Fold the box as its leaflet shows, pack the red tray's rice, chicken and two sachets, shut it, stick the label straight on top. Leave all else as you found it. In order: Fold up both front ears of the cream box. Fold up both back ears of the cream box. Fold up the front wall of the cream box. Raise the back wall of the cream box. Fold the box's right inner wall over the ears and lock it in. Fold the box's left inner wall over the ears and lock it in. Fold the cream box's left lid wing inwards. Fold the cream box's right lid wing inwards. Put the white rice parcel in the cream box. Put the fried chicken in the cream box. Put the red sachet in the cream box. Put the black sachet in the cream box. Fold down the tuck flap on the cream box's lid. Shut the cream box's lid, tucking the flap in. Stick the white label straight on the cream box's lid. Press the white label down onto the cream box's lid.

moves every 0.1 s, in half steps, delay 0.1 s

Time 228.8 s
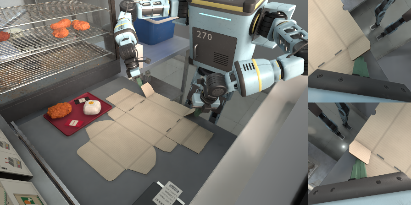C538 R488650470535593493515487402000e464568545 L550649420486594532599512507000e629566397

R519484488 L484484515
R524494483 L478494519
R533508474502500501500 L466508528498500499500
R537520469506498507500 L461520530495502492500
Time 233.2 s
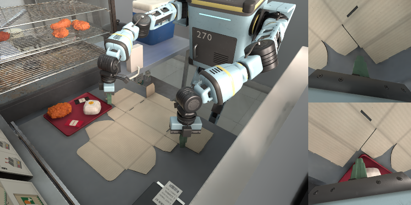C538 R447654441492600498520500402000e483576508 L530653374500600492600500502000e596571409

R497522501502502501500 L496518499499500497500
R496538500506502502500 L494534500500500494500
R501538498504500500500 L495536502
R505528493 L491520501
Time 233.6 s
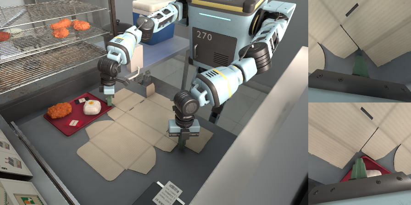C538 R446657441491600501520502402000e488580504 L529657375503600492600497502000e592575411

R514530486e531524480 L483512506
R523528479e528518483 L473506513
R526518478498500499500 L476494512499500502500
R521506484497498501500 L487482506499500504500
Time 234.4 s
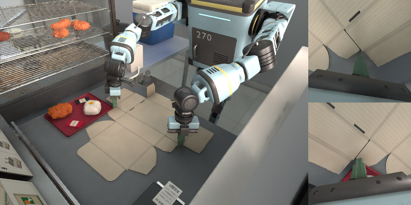C538 R455655436492600498519500402000e485576505 L529653376501600491600500502000e595572409

R557476485 L532476499502502505500
R550482487497500497500 L529482498
R515498506 L536498484
R476518523497500497500 L540520473
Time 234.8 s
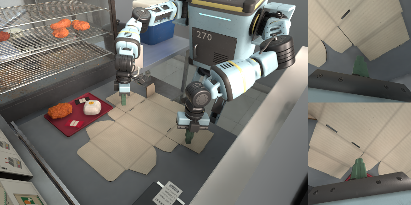C538 R466650434493600495519497402000e483569508 L536648375497600491600503500000e605565403

R469544525495500490500 L531542475498500493500
R485556511491500484500 L512552490497500490500
R503542497492498486500 L495538502500500496500
R516512485495498492500 L485512511503500503500
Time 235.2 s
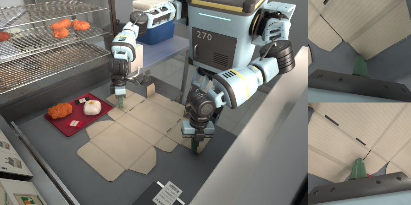C538 R461659438501600491518491402000e480575512 L541657372501600491600499501000e606570403

R525486480486498491500 L482482514506500513500
R524472481476498484500 L483468517507502522500
R525460480472498483500e468482539 L476458519507502526500
R531464475473496486500e478486530 L468462527507504526500e532480489
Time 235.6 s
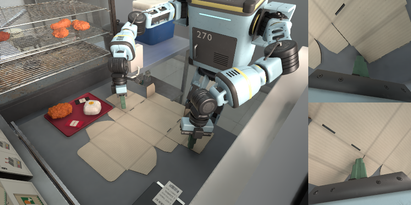C538 R466655433510597479518477404000e478575515 L537652374490599494599510500000e609569402

R538472467478496490500 L460472532506504524500e517484494
R541476464481498493500 L457478533503502520500
R531484475 L468486527505502515500
R516484485496500500500 L478486517506502511500
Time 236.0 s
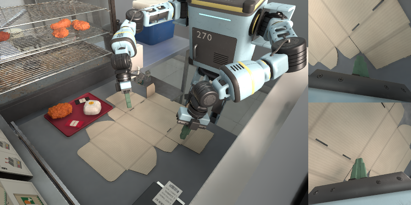C538 R474649427517592465518462409000e475573519 L529647381474597498597526499000e613566400

R522496481 L475500520509502510500
R533510474 L466514528509502510500
R537520469505500504500 L461524530503502503500
R535526470509502510500 L463528529497500497500
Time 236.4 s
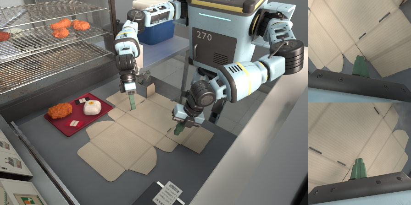C538 R480649422516592464518462410000e477573516 L523647386467594504594533499000e612568400

R531534475508502512500 L471534525494498493500
R524540483507502509500 L478538519494498493500
R515540489 L485540511
R507536492501502503500 L491538507
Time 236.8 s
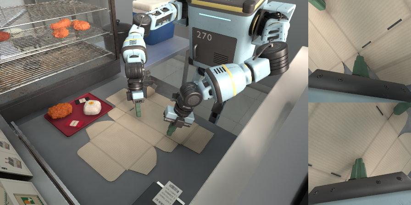C538 R486656417510595470520468407000e484576507 L517654391472596501596528498000e604571404

R501522496 L497522501498500499500
hold
R503512499
hold
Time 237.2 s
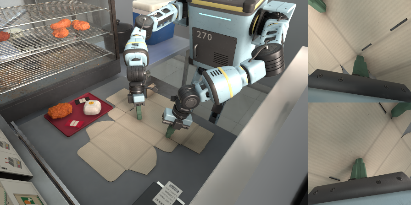C538 R486659417508595470519469407000e487578505 L517657391472596499596528498000e601574406

hold
R503504497502498501500 L499500502500502500500
R501466496505490508500 L497464501496510494500
R501424496509480516500 L496422499489518489500
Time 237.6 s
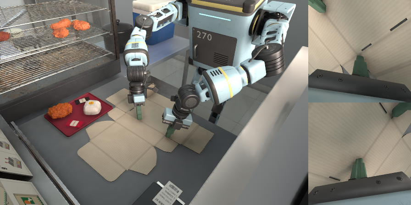C538 R486658417507595471521470407000e487578505 L517657392473596499596527497000e601574405

R499392497511476521500 L497390497483524487500e492424503
R499400502513478522500 L500400500483522487500e491430507
R499440502508488514500 L499440502490514492500
R500482500
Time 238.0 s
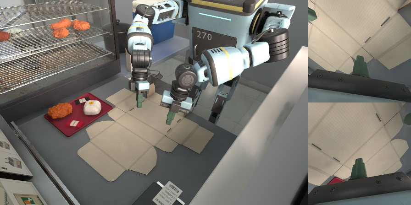C538 R486638416497598479539481410000e488564503 L516636391480598492596518479000e600560406

hold
L499498497
R494500504 L503500497
R463510524504504501500 L516512480500492496500
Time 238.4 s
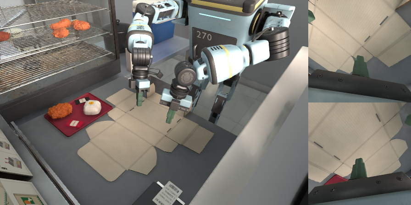C538 R486637416497598479539482410000e488563502 L516636391481598492596517478000e600559406

R428520543508510501500 L529524462502484490500
R410524551510514502500 L537530454501480487500
R407524552510514502500e478508524 L537530454501480487500
R409522553510514502500e483510521 L536530456500480489500
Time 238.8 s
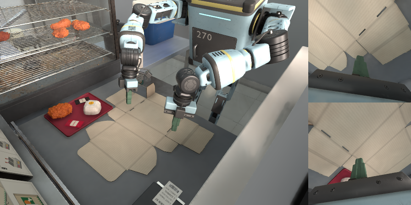C538 R471641425494599485533488406000e484564507 L522641383489599491599510489000e600561406

R409522553510514502500e487516517 L535532458500482489500
R412526552510514502500 L527536468502486490500
R421538549510512502500 L519542479502490488500
R448546529510508502500 L509540488502496490500
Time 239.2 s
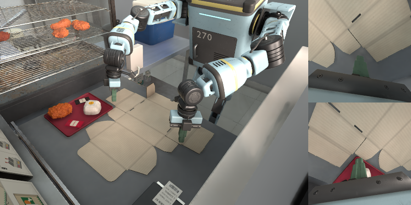C538 R452647437492599493523495403000e481568510 L529648376498600491600503501000e599566407

R478552513513504501500 L504536495501500492500
R497550501511500500500 L503534497502500494500
R503538499 L501528498
R503526499 L498522499
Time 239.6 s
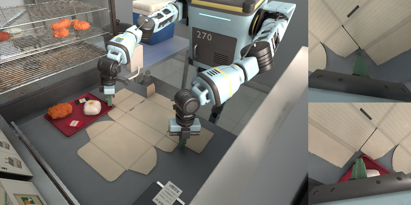C538 R447657440492600501521502402000e488579504 L530656374503600492600497502000e593574410

R503522499 L497518503
R505524498 L496514500
R505526498
hold
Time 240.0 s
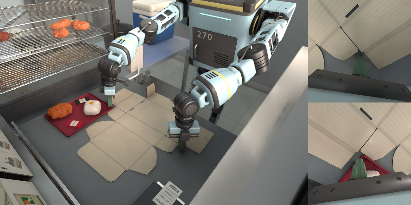C538 R447657440491600500521502402000e492581501 L529658375503600492600497502000e592577412

hold
R503504497 L495472518500510500540
R503482497 L497448542503522499500
R505460498 L501452571504538500500
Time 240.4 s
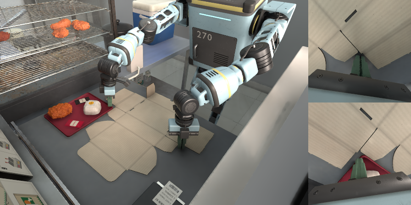C538 R447657440492600501521503402000e491581502 L529655378503600492600497497011e593575411

R502446501 L505478598506550500500
R501464503 L507494612509556499500e521468489
L505498611509556499500
L508502608509554499500
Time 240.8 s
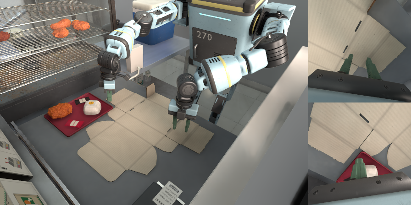C538 R448649439492600500521502402000e485573506 L530650398501600496592498461040e600565406

L515504602507546498500
L527504587504528500500
L538508574
L546512565e515486493
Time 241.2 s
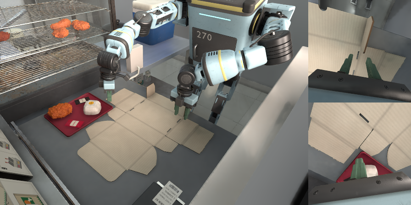C538 R447649439492600500521502402000e485573506 L535651418500600500578500437040e602562405

L544512559
L527506536
L510502514503500499500
hold
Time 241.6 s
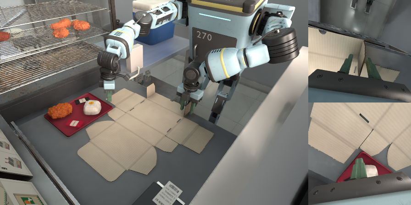C538 R447649439492600501521502402000e485573506 L542653428500600500578500438040e605559403

hold
L498502499500500500460
hold
L500500500
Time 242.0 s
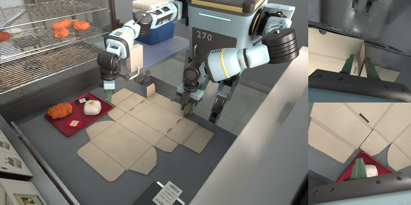C538 R447649439492600501521502402000e485573506 L542653428501600501578500438028e605560403

hold
hold
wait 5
L503500499
L517500496
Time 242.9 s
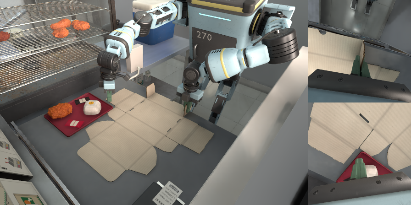C538 R447649439492600501521502402000e485573506 L542653428501600501578500438002e605560403

L535500492500502500500
L543500489
L545500489
L543500489
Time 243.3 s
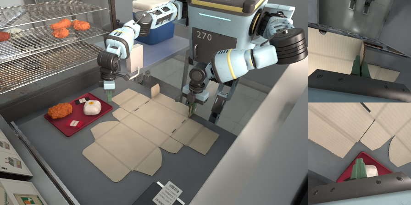C538 R447649439492600501521502402000e485573506 L549653426500600501577500437002e610559401

L540500490500502500500
L526500495
hold
hold
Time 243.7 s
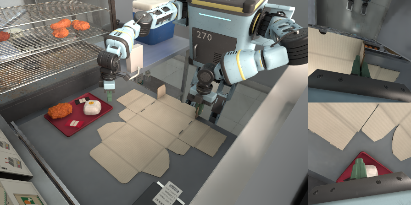C538 R447649439492600501521502402000e485573506 L556653425500600501577500436002e618558399

hold
hold
L500500500500500500518
hold
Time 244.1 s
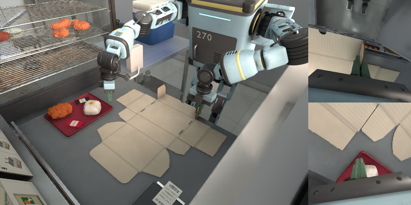C538 R447649439492600501521502402000e485573506 L556653425500600500577500436002e618558399

hold
hold
L496500494
L474494462
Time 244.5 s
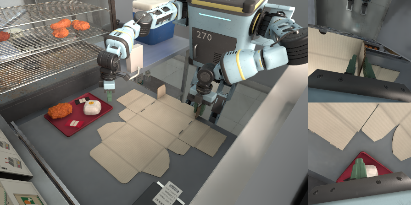C538 R447649439492600501521502402000e485573506 L556653425500600500577500436020e618558399

L452490428500498500500e481500506
L457490406498482499500
R502502501 L470494399496464500500
R517506500500502500500 L484498396493454502500
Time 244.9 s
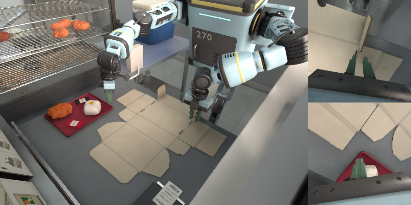C538 R447649439492600501521502402000e485573506 L548651409501600500582499443020e615558400

R533508498498502499500 L489498395492452503500
R539510498498502499500 L489498395492452503500
R539510500498502499500 L489500395493454502500
R539512500498502499500 L489500395493454502500
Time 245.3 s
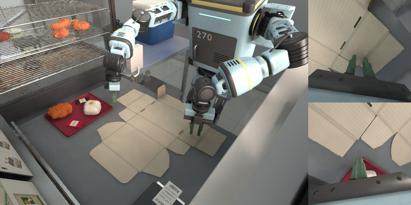C538 R454651439492600500520501402000e483571508 L545651387500600495597499476020e614561400

R537512499498502499500 L490500402493456502500
R524506498498502499500 L493498440495472502500
L497500480
hold
